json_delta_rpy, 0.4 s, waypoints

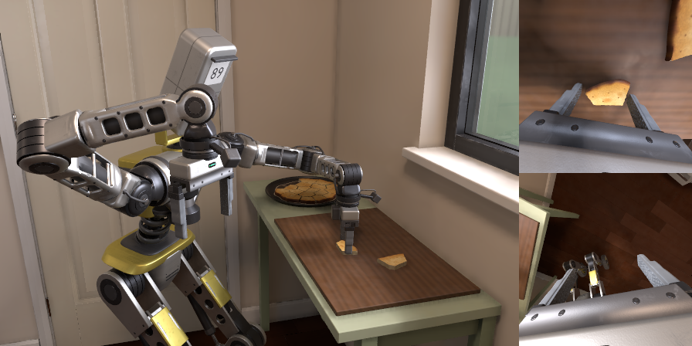R 358 -345 317, 0 0 -100, -13 -99 0, 110. L 443 229 36, 0 -1 -100, 45 -89 1, 82. Base. Camera 815 -973 650, -46 84 -31, 88 47 -2

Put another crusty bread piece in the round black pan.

{"right": {"position": {"x": 0.0, "y": 0.1, "z": 0.0}, "rotation": {"roll": 0.2, "pitch": -0.2, "yaw": 0.9}}, "left": {"position": {"x": -0.1, "y": 0.1, "z": 0.0}, "rotation": {"roll": 0.7, "pitch": 0.0, "yaw": 0.0}, "grip": 0.62}, "base": {"forward": -0.4, "left": 0.0, "turn_left": 0.0}}
